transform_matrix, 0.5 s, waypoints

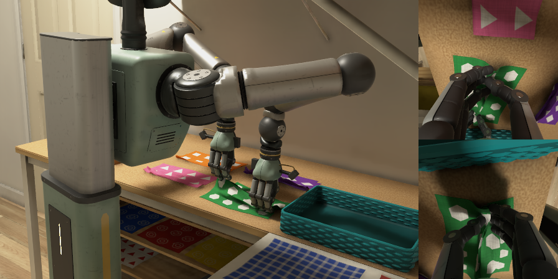R 371 -207 799, -2 -1 -100, -99 -16 3, 7, tips 0 -14 145, 23 11 146, 0 11 146, -23 11 146. L 376 -22 840, -1 0 -100, 99 15 -1, 0, tips 0 2 142, 23 0 143, 0 -12 148, -23 1 143. Base. Camera -648 -1022 1373, 66 69 -28, 73 -69 3
right matrix: 0.156 -0.987 -0.025 0.371 -0.988 -0.156 -0.006 -0.207 0.002 0.026 -1.000 0.799; gripper: 0.007; thumb: 0.000 -0.014 0.145; index: 0.023 0.011 0.146; middle: 0.000 0.011 0.146; ring: -0.023 0.011 0.146
left matrix: -0.153 0.988 -0.014 0.376 0.988 0.153 0.002 -0.022 0.004 -0.013 -1.000 0.840; gripper: 0.000; thumb: 0.000 0.002 0.142; index: 0.023 0.000 0.143; middle: 0.000 -0.012 0.148; ring: -0.023 0.001 0.143
base: 0.000 0.000 0.000

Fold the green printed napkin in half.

right matrix: 0.156 -0.987 -0.027 0.370 -0.988 -0.156 -0.006 -0.208 0.001 0.027 -1.000 0.798; gripper: 0.000; thumb: 0.000 -0.005 0.145; index: 0.023 0.004 0.147; middle: 0.000 0.004 0.146; ring: -0.023 0.003 0.146
left matrix: -0.153 0.988 -0.014 0.376 0.988 0.153 0.002 -0.022 0.004 -0.014 -1.000 0.840; thumb: 0.000 -0.005 0.138; index: 0.023 0.000 0.144; middle: 0.000 0.000 0.143
